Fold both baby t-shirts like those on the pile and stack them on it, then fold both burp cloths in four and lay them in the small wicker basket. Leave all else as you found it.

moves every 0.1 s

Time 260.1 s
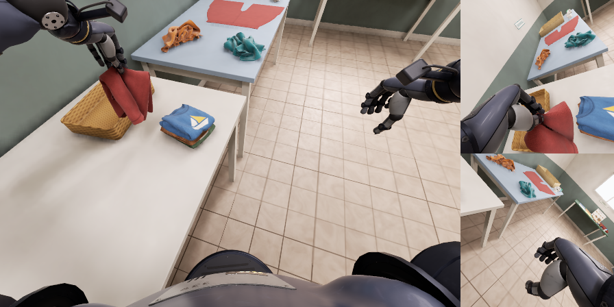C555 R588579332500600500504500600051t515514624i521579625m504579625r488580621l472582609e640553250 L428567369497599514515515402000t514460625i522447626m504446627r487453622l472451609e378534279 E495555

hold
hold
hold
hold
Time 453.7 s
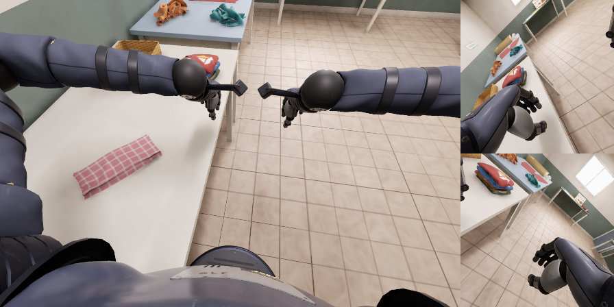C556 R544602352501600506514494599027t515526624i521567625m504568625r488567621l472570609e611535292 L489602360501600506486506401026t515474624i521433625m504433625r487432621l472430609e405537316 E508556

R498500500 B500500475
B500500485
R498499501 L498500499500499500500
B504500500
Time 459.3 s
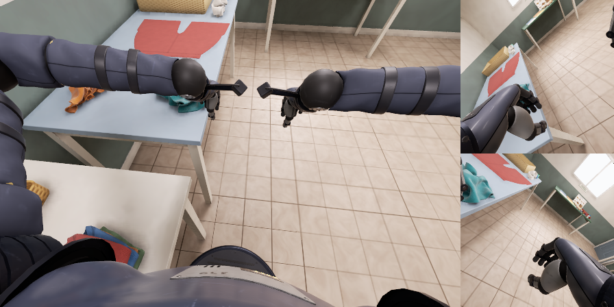C556 R544602352501600506514494599027t515526624i521567625m504568625r488567621l472570609e612535291 L489601360501600506486506401026t515474624i521433625m504433625r487432621l472430609e407537319 E508556

B501500523
R499500500 B501500527
L499497496 B501500531
B501500535
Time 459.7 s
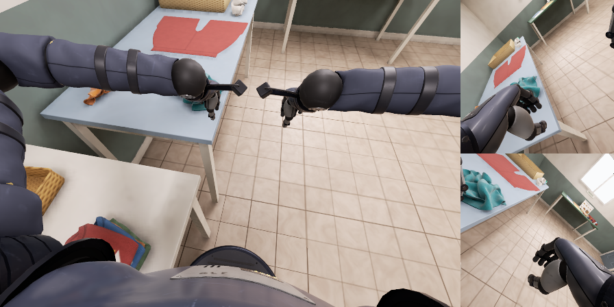C556 R544602352501600506514494599027t515526624i521567625m504568625r488567621l472570609e613535290 L489601360501600506486506401026t515474624i521433625m504433625r487432621l472430609e408537319 E508556

L499501501 B501500540
B501500544
R499500500 L499500500 B501500547
B502500551
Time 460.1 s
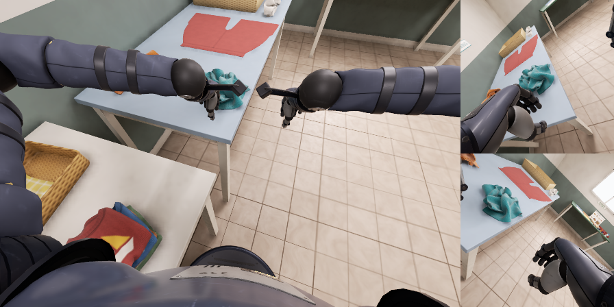C556 R544602352501600505514494599027t515526624i521567625m504568625r488567621l472570609e613535289 L488602360501600505486506401026t515474624i521433625m504433625r487432621l472430609e408537319 E508556

B502500555
B502500558
B502500561
B502500565
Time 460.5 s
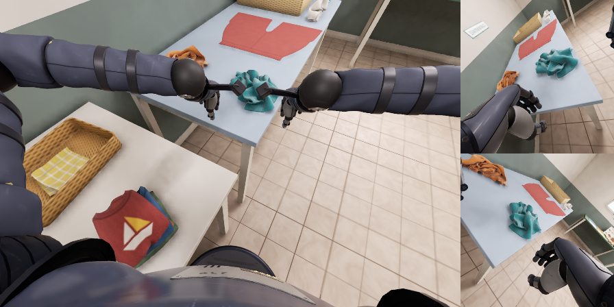C556 R544602352501600505514494599027t515526624i521567625m504568625r488567621l472570609e613535288 L488602360501600505486506401026t515474624i521433625m504433625r487432621l472430609e409537319 E508556

B502500568
R499499500 B502500570
L499500500 B502500573
B502500575
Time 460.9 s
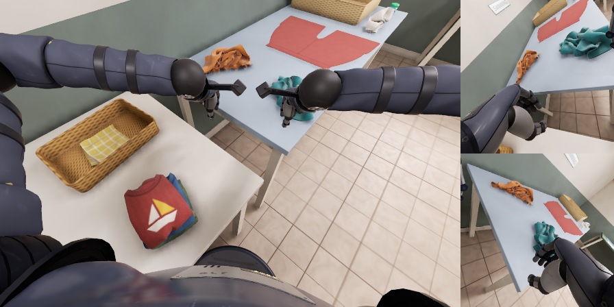C556 R544602352501600505514494599027t515526624i521567625m504568625r488567621l472570609e613535288 L488602360501600506486506401026t515474624i521433625m504433625r487432621l472430609e409537319 E508556

B503500577
B503500579
B502500581
B502500582
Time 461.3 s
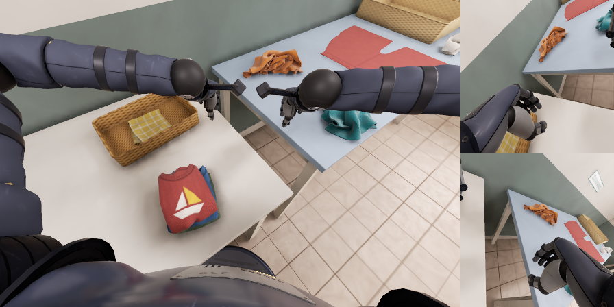C556 R544602352501600505514495599027t515526624i521567625m504568625r488567621l472570609e614535288 L488602360501600505486505401026t515474624i521433625m504433625r487432621l472430609e409537319 E508556

B503500583
B503500584
B503500585
B503500586
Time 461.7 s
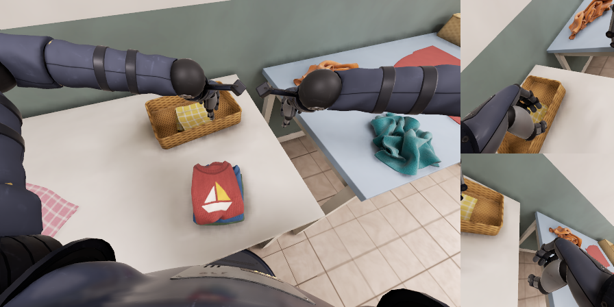C556 R544602352501600505514495599027t515526624i521567625m504568625r488567621l472570609e614535287 L488602360501600505486506401026t515474624i521433625m504433625r487432621l472430609e409537319 E508556

B503500586
B503500586
B503500585
B502500585
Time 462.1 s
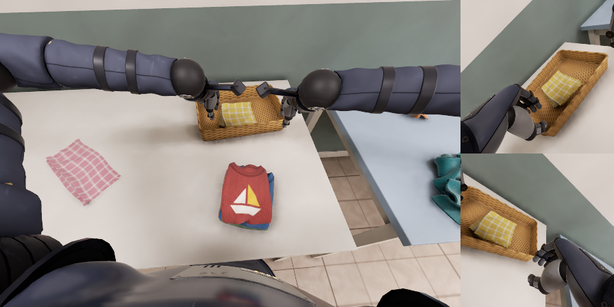C556 R544602352501600505514495599027t515526624i521567625m504568625r488567621l472570609e614535288 L488602360501600505486506401026t515474624i521433625m504433625r487432621l472430609e409537319 E508556

B502500584
B503500583
B503500581
B503500580
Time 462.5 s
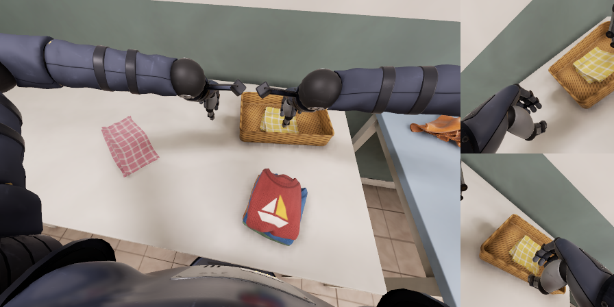C556 R544602352501600505514495599027t515526624i521567625m504568625r488567621l472570609e614535288 L488602360501600505486506401026t515474624i521433625m504433625r487432621l472430609e409537319 E508556

B503500578
B502500576
B502500574
B503500572
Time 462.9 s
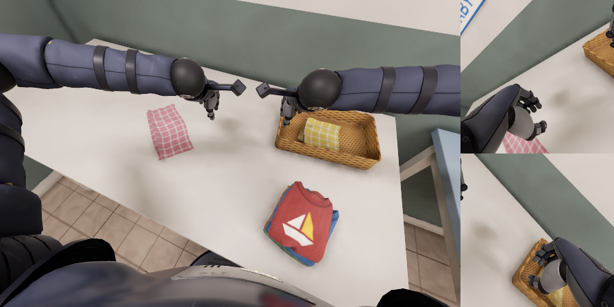C556 R544602352501600505514494599027t515526624i521567625m504568625r488567621l472570609e613535288 L488602360501600506486506401026t515474624i521433625m504433625r487432621l472430609e409537319 E508556

B503500569
B502500566
B502500562
B502500559
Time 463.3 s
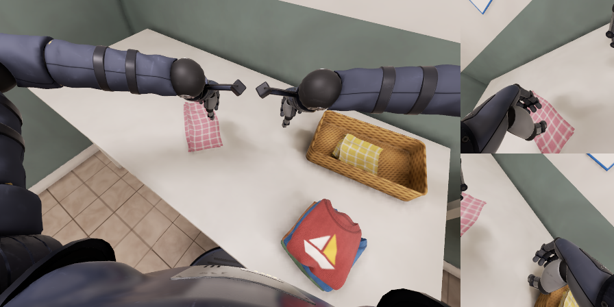C556 R544602352501600505514494599027t515526624i521567625m504568625r488567621l472570609e613535289 L488602360501600506486506401026t515474624i521433625m504433625r487432621l472430609e408537319 E508556

B502500556
B502500553
L501500500 B502500549
R501500499 B501500545
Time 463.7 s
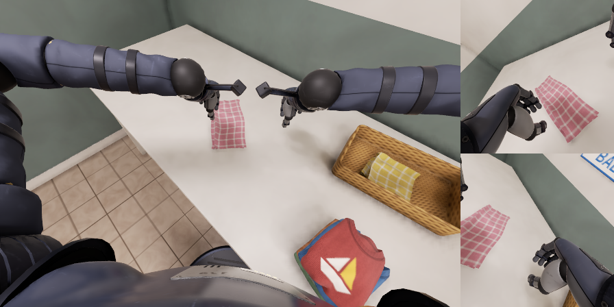C556 R544602352501600505514494599027t515526624i521567625m504568625r488567621l472570609e613535289 L488602360501600505486506401026t515474624i521433625m504433625r487432621l472430609e408537318 E508556

B501500540
B501500536
B501500533
B501500529
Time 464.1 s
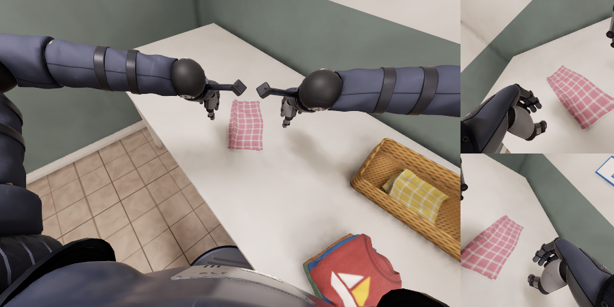C556 R544602352501600506514494599027t515526624i521567625m504568625r488567621l472570609e612535290 L488602360501600506486506401026t515474624i521433625m504433625r487432621l472430609e407537318 E508556

B501500524
B501500519
L501499499 B501500515
R501500499 L502500500 B501500510
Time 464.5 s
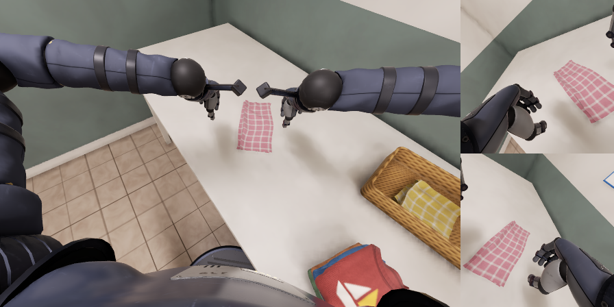C556 R544602352501600506514494599027t515526624i521567625m504568625r488567621l472570609e612535291 L488602360501600506486506401026t515474624i521433625m504433625r487432621l472430609e407537317 E508556

B500500506
R501500500
L500499499
hold
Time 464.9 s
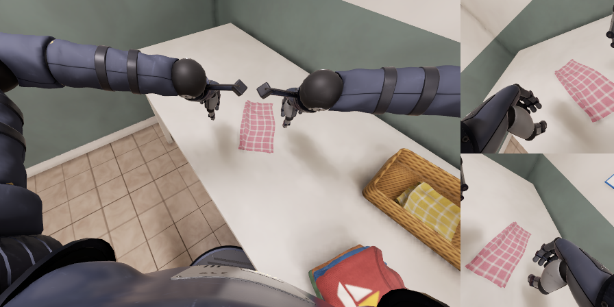C556 R544602352501600506514494599027t515526624i521567625m504568625r488567621l472570609e612535291 L489602360501600506486506401026t515474624i521433625m504433625r487432621l472430609e407537317 E508556

hold
hold
R500501504500498502500t500493500i500507500m500507500r500508500l500507500 L504501503500502498500t500507500i500493500m500493500r500493500l500494500
R500502508501497503500t500487500i500513500m500513500r500512500l501510500 L508503507500503497500t500513500i500487500m500487500r500488500l501491500
R501504511501496504500m500511500r500512500l501509500 L511504509499504496500m500488500r500489500l501491500
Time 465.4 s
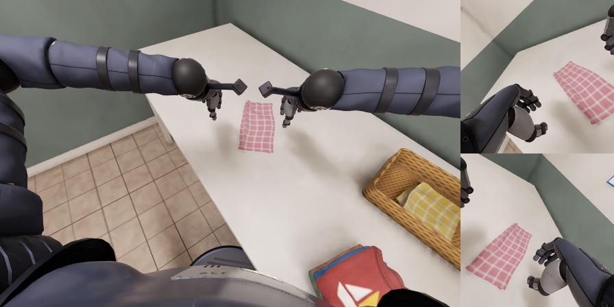C556 R544602354499600506512494599039t515520624i521574625m504574625r488574621l472576609e613536291 L490602361503600505484506401039t515480624i521426625m504427625r487426621l473424609e407538318 E508556

R501506514500495506500l500506500 L514505511499505495500l500494500
R500507515500494507500l500504500 L516507512499506494500l499496500
R500507516501493507500 L517508513499507493500
R500509517500493507500 L517509514498507493500
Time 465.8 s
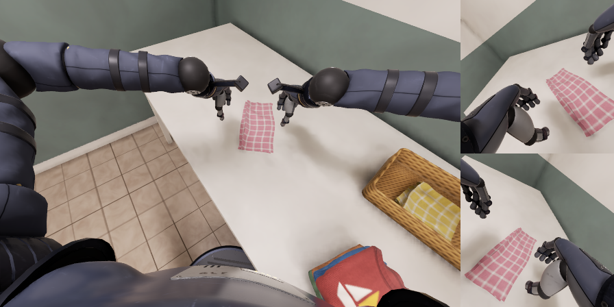C556 R544605360489599506503495600052t515513624i521580625m504580625r488581621l473582609e615540289 L498605366512599503475506403052t515487624i521420625m504420625r487420621l472418609e409542319 E508556

R500510518500493507500 L517510515498507493500
R500512518500494507500 L518512515498506493500
R499512518500495506500 L517513514499505494500e512509506
R497513517500495505500 L516513513499505495500
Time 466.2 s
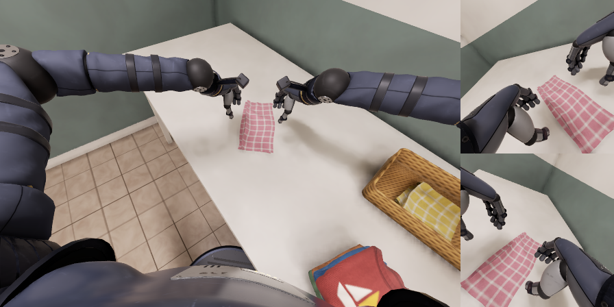C556 R543610368478598503494495600052t515513624i521580625m504580625r488581621l473583609e614545290 L506611373522598498467505406052t515487624i521420625m504420625r487420621l472418609e414547321 E508556

R497514514500496504500 L515514512499504496500
R497515512500497503500 L514515510499503497500
R497515511 L513515508499502498500
R496515509500499501500 L511515507
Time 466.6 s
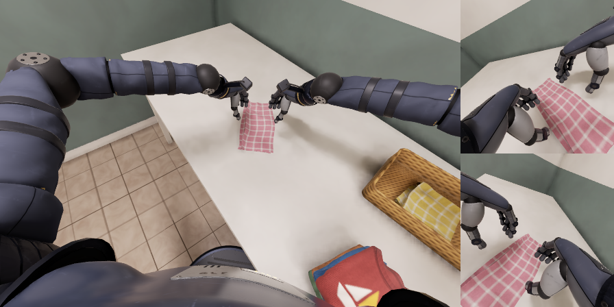C556 R541617374474596502489495599052t515513624i521580625m504580625r488581621l473583609e611549293 L512617377526596494462505408052t515487624i521420625m504420625r487420621l472418609e420551324 E508556

R496516508500499501500 L509515506500501499500
R497515507501499501500 L508514506
R497514506 L507514504
R498513505 L505513503
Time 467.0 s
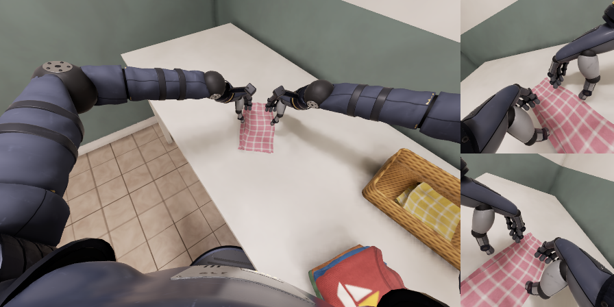C556 R540624377472596502488495599052t515513624i521580625m504580625r488581621l473583609e608553296 L516624380527596494461505408052t515487624i521420625m504420625r487420621l472418609e425556325 E508556

R498512503 L504512502500500499500e506505501
R498510502 L503510502
R499507502 L502508501500500500500
R499504501 L501505500
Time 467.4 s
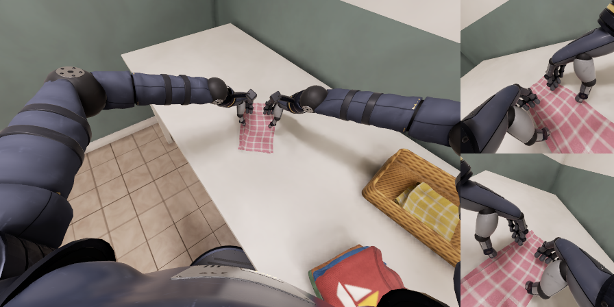C556 R539629379472596502488495599052t515513624i521580625m504580625r488581621l473583609e606556297 L518629381527596494461505408052t515487624i521420625m504420625r487420621l472418609e427559326 E508556

hold
hold
hold
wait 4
R500502500 L500501500
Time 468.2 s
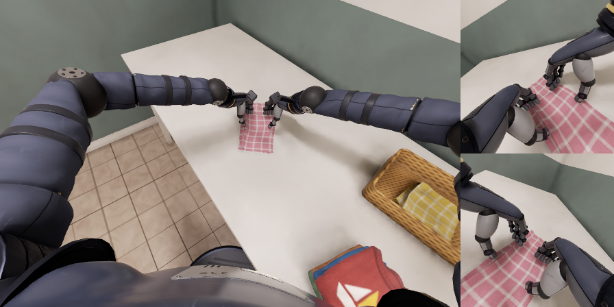C556 R539629379472596502488494599052t515513624i521580625m504580625r488581621l473583609e606557297 L518629381527596494461505408052t515487624i521420625m504420625r487420621l472418609e427559326 E508556

R500505500 L500504500
R500507499 L501507500
R500508499 L501508500
R500509500 L502508499501500500500
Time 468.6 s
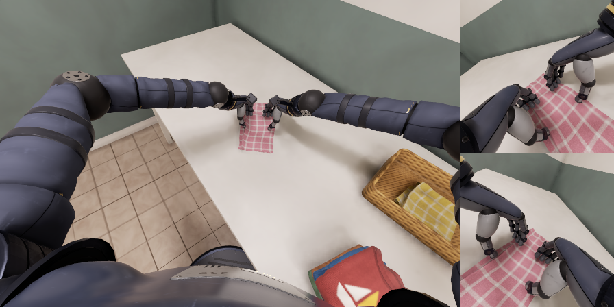C556 R539632379473596502488495599052t515513624i521580625m504580625r488581621l473583609e605558297 L518632381527596494461505408052t515487624i521420625m504420625r487420621l472418609e428560326 E508556

R500509500 L502508499
R500507500 L501507500
R500505500 L500505500
R500503500
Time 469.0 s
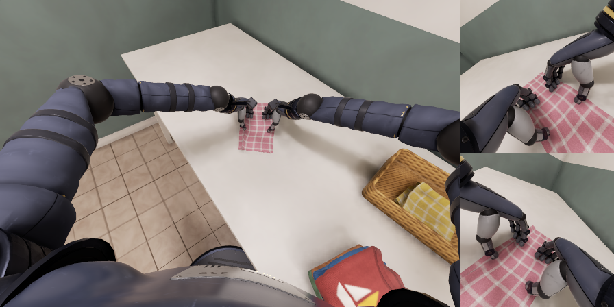C556 R539635379472596502488494599052t515513624i521580625m504580625r488581621l473583609e605560298 L519635381527596494461506408052t515487624i521420625m504420625r487420621l472418609e429563325 E508556

hold
L500501500
hold
hold
Lt499500500
hold
L501501500
hold
Rr499500501 L500501500
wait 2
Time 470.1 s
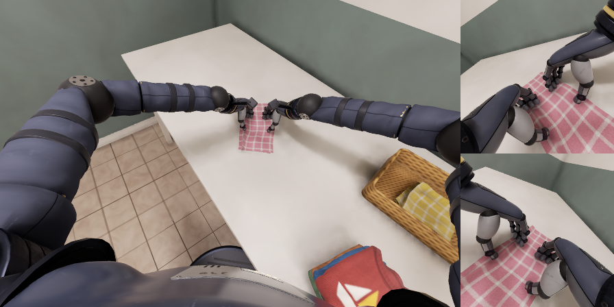C556 R539635379473596502488494599052t515513624i521580625m504580625r487581622l473583609e605560298 L519635381527596494461506408052t515486624i521420625m504420625r487420621l472418609e429563326 E508556

R500502500500500501500 Lt500501500
hold
hold
Rt500505500i500495500m500495500r500494500l500495500 Lt500495500i500505500m500505500r500505500l500506500
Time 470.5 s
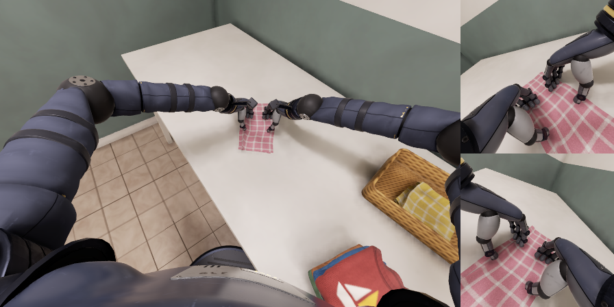C556 R539635379472596503488494599052t515513624i521580625m504580625r487581622l473582609e605561298 L519635381527596494461506408052t515486624i521420625m504420625r487420621l472418609e429563326 E508556

R500502499500500500500 L500501500501500499500
Rt500505500m500495500l500495500 Li500505500m500505500r500505500l500506500
R501502499501500500500t500504500i500496500m500495500r500494500l500495500 L500501500501500500500t500496500i500505500m500505500r500505500l500506500
Rt500504500i500496500r500494500l500495500 L500501501501500500500t500496500i500505500m500505500r500505500l500506500
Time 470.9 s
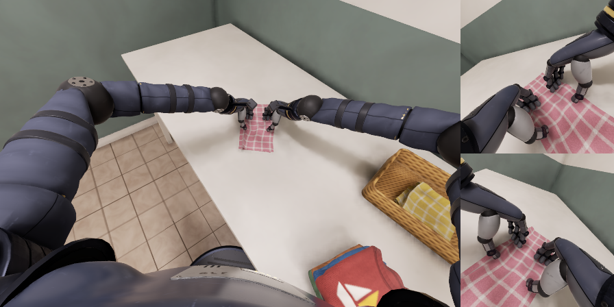C556 R539635379472596504488492599040t515518624i521574625m504573625r487574622l473575609e606561297 L519635381528596496461507408041t516482624i521427625m504427625r487426621l472426609e428563326 E508556

R500502500t500504500m500495500r500494500l500495500 L500501501501500499500i500505500m500505500r500505500l500506500
Rt499505500i500496500m500495500r500494500l500495500 Lt499496500i500505500m500505500r500505500l500505500
R499502500501500500500t500505500r500494500l500495500 L500501501501500500500t499496500i500505500m500505500r500505500l500505500
Rt500505500i500496500m500495500r500494500l500495500 Lt499495500i500505500m500505500r500505500l500505500
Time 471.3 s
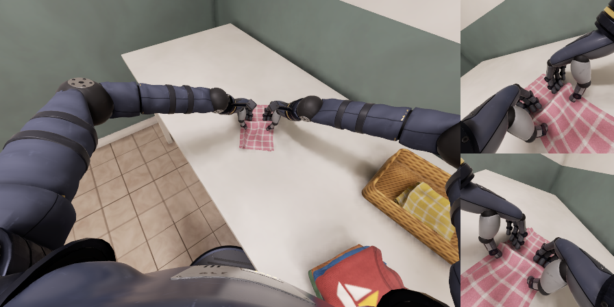C556 R539635379472596505488491599031t515523625i521570625m504568625r487568622l473569609e606561297 L519635381528596497461508408030t516478624i521433625m504433625r487432621l472433609e428564325 E508556

R500502499501500501500t500505500i500496500m500495500r500494500l500495500 L500501500501500500500t499495500i500505500m500505500r500505500l500505500
R500502500t500505499r500494500l500495500 L500501500501500499500t499495500i500505500m500505500r500505500l500505500
Rt500505500i500496500m500495500r500494500l500495500 L500501501501500499500t500495500i500505500m500505500r500505500l500505500
R500502500500500500500t500505500m500495500r500494499l500495500 Lt500495500i500505500m500505500r500505500l500505500
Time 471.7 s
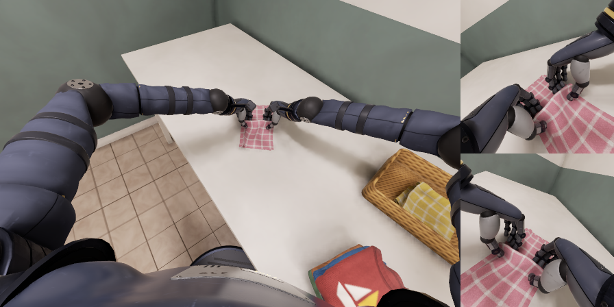C556 R539635379472596506488490599019t515529624i521565625m504562625r487562622l473563609e606562297 L519635381529596498461510409019t516473625i521439626m504439625r487438621l472439609e427564325 E508556

R500502500501500500500i500496500m500495500r500494499l500495500 L500502500501500500500t500494500i500505500m500505500r500505500l500505500
Rt500505500i500496500m500495500r500494500l500495500 Lt499494500i500506500m500505500r500505500l500505500
Rt500505500i500496500m500495500r500495500l500495500 L500502500501499499500t499494500i500506500m500505500r500505500l500505500
R500502499501500500500t500505500i500496500m500495500r500495500l500495500 L500502500501499499500t500494500i500506500m500505500r500505500l500505500
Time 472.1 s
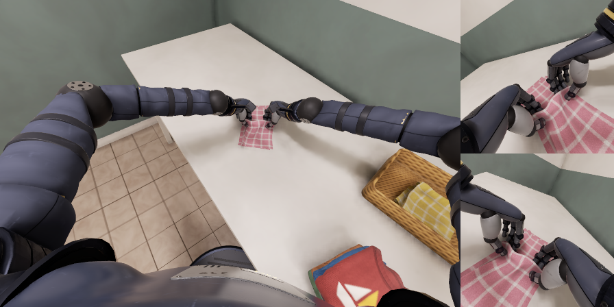C556 R539635379472596507488489599008t515535625i521560625m504555625r487555622l472556609e606562296 L519635381530595500461512409007t515467625i521446626m504445625r487444621l472446609e427565325 E508556

R500502499t500505500i500496500m500495500r500494500l500495500 Lt500493500i500507499m500505500r500505500l500505500
Rt500505500i500496500m500495500r500495500l500495500 L499502500500500500500t500493499i500507498m500505499r500505500l501505500
Rt500505500i500496500m500495500r500495500l500495500 Lt500492499m500506499r500505500
Rt500506500i500495500m500494500r500495500 Lt500495499i500504499m500501500r500506500
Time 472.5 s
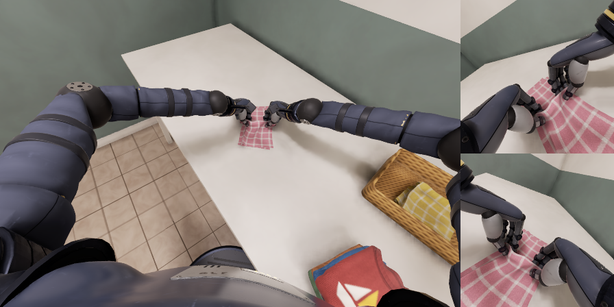C556 R539635379472596508488488598001t515538625i521556625m504551626r487550622l472550609e607563296 L519635381530595500461512409001t515464626i521448626m504449626r487449622l473451609e427566325 E508556

Rt500507499i500495500 Lt501482494i499510496m500504498
Rt500507499i500494500m500498499 Lt503470487i498517493m501507496
Rt500504498i500493499 Lt504462481i497522490m501510495r501506497
Ri500492498 Lm501510495
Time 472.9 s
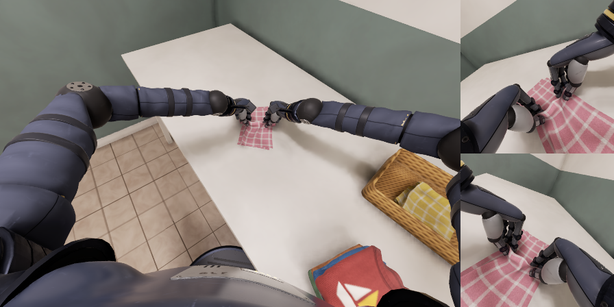C556 R538635379471595508488488598000t515537626i522552626m504551626r487547622l472549609e607563296 L519634381530595500461512409000t515463625i521449626m504450625r487454621l473451609e427566325 E508556

Rt501518494i499491496m501493497
R501503500t502531488i498486494m501490496 Lt504462481r501503499
Rt504540481i497481491m501487494
hold
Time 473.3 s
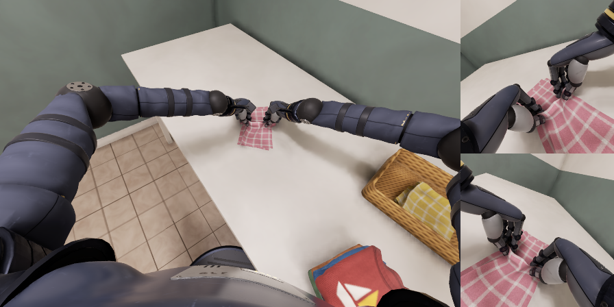C556 R539634379472596508488488599000t517540625i522554627m505551627r487547622l472549609e607563296 L519634381530595500461512409000t516463625i522449626m504450626r488455621l473451609e426566325 E508556

Ri497479490
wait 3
R500501500 L499501500
R500499500499500500500 L499499500
R500496501 L499496501499500501500
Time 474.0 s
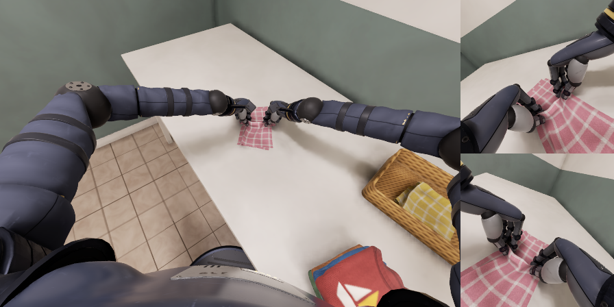C556 R539634379472596507488489599000t517541625i522555627m505550627r487547622l472549609e607562296 L519634380530595500461512409000t516463625i522449626m504450626r488456621l473451609e426565324 E508556

R501492500499500500500 L500492501
R501490500498500500500 L501490500499500500500
R501489500 L501489500498500500500e502486503
R500488500499500500500e500488502 L500488500498500501500e502485503
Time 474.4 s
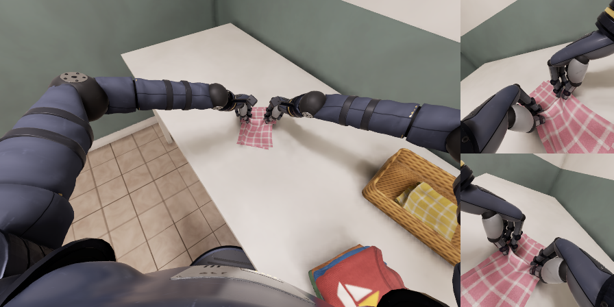C556 R539629378471596505488491599000t517542625i522555627m505550627r487547622l472549609e607559296 L519629381529596498461509408000t516463625i522449626m504449626r488457620l473451609e427561325 E508556

R500488500498500500500 L500488500498500501500
R500488500 L499488500
R500489500499500499500 L499489501499500501500
R500490500498500499500 L500491500498500501500
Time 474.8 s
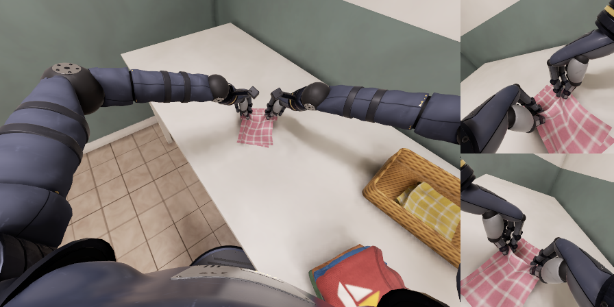C556 R539624379472596503488493599000t517542625i522555627m505550627r487547622l472549609e607554297 L519624381528596495461507408000t516463625i522449626m504449626r488457620l473451609e427557326 E508556

R500492500 L500492500
R500493500 L500493500
R500494500 L500494500
R500497500499500500500
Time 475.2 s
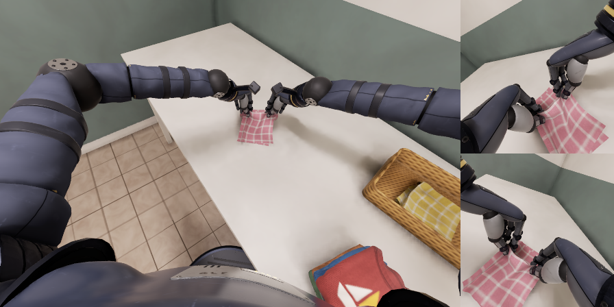C556 R539621379472596502488494599000t517542625i522555627m505550627r487547622l472549609e607552297 L519622381528596495461506408000t516463625i522449626m504449626r488457620l473451609e427555326 E508556

L500499500
R500500500500500500500 L500500500499500500500
hold
hold
hold
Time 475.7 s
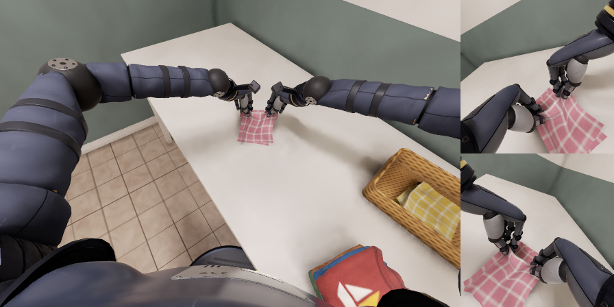C556 R539621379472596502488495599000t517542625i522555627m505550627r487547622l472549609e607551297 L519622381528596494461505408000t516463625i522449626m504449626r488457620l473451609e427554326 E508556

hold
hold
L499499500
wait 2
L500500500
hold
R501499500 L500499500
R501496500 L500496500
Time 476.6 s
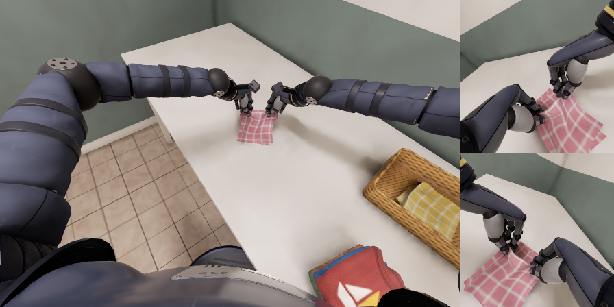C556 R539621379472596502488495599000t517542625i522555627m505550627r487547622l472549609e607551297 L519621381528596494461505408000t516463625i522449626m504449626r488457620l473451609e427554326 E508556

R500494500 L500493500
R500492500 L499492500
R500490499 L499490500
R500488499 L500489499
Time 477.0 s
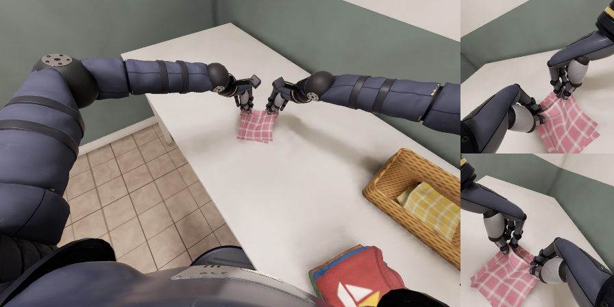C556 R539617378472596502488495599000t517542625i522555627m505550627r487547622l472549609e607550296 L519617381528596494461505408000t516463625i522449626m504449626r488457620l473451609e426553326 E508556

R500487500 L500488499500500501500
R500487500499500500500 L500486500
R500486500e500495500 L500485501e500489500
R500485500e501492499 L499486500499501500500e500490500
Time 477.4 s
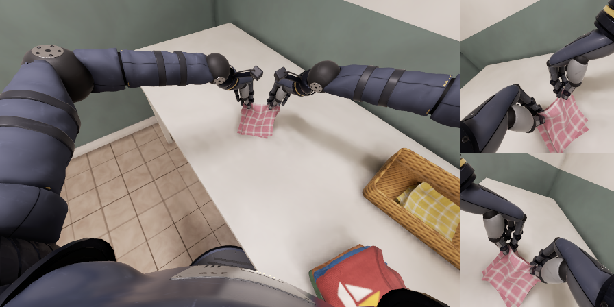C556 R539611379472596501488496599000t517542625i522555627m505550627r487547622l472549609e608547296 L519611381527596494461505408000t516463625i522449626m504449626r488457620l473451609e426549326 E508556

R500485499e501489499 L500485500e499492499
R500485499 L500485500e498492499
R500485500 L499485500e498491499
R500486500 L500485500
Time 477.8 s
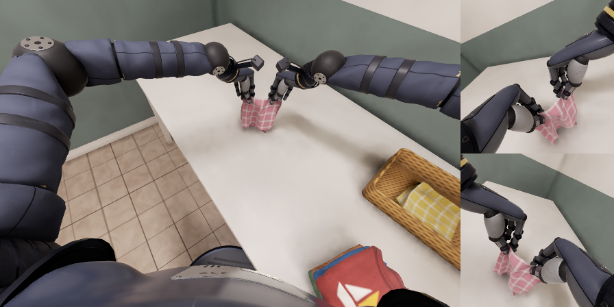C556 R539605378472596501488496599000t517542625i522555627m505550627r487547622l472549609e608543295 L519605381527596493461504408000t516463625i522449626m504449626r488457620l473451609e425546326 E508556

R500486500 L500486500
R500487500 L500487500
R500488500499500500500 L500488500
R501490499 L500490500
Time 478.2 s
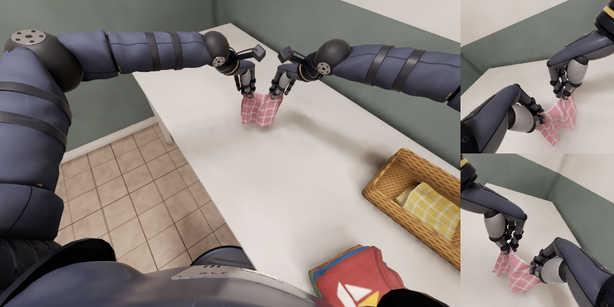C556 R539600378472596500488496599000t517542625i522555627m505550627r487547622l472549609e609541295 L519599381527596493461504408000t516463625i522449626m504449626r488457620l473451609e425543325 E508556

R501492500 L500492500499500501500
R500493500 L500493500
R500495500 L500495500500500500500
hold
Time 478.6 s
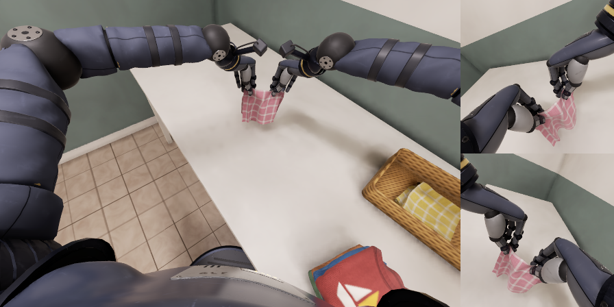C556 R539597378472596500488496599000t517542625i522555627m505550627r487547622l472549609e609539295 L519597381526596492461503408000t516463625i522449626m504449626r488457620l473451609e425542325 E508556

hold
hold
hold
hold
